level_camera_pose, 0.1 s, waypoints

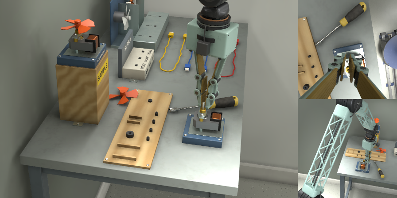R 184 741 1224, 0 100 0, 85 0 -53, 10. Camera 841, 1 52 85, 100 -2 0
R546685556500600500585500447010

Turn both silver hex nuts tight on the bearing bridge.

R546686556500600500585500448000
